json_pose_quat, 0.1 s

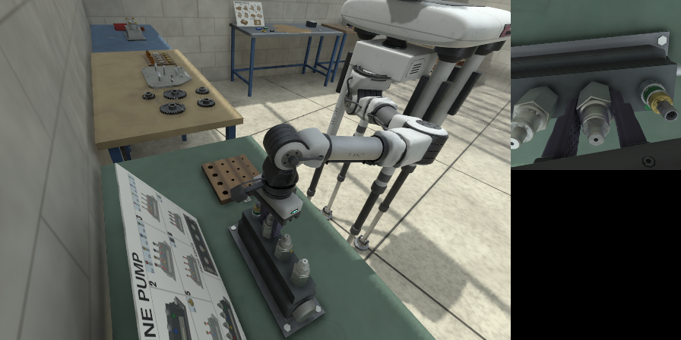R 802 193 137, 0 0 -100, 0 -100 0, 32. Base. Camera 1063 439 596, -49 -60 -64, -81 58 8
{"arm": {"position": [0.802, 0.193, 0.137], "rotation": [0.000, 1.000, 0.000, 0.000], "gripper": 0.032}, "base": [0.000, 0.000, 0.000]}

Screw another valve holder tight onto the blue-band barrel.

{"arm": {"position": [0.801, 0.192, 0.137], "gripper": 0.044}}
